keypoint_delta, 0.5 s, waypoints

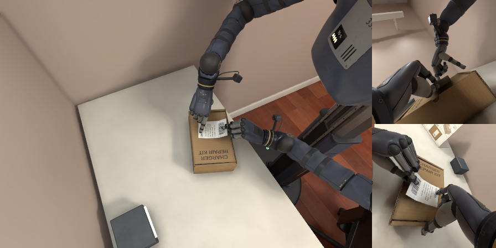R 71 684 444, 2 100 8, -27 8 -96, 71, tips 15 -12 123, 15 105 124, 7 44 75, -10 40 66, -21 39 60. L 147 674 389, -85 49 19, 48 87 -10, 0, tips 16 -39 123, 17 -50 125, 6 -45 63, -10 -43 56, -22 -42 51. Base. Camera 776, 0 85 52, 100 0 0

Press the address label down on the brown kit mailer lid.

R500507500499500498502501507i500500500m500500500r500500500l500500500 L500500500500501500500501500t502491497i502510496m500500500r500500500l500500500 B500500500
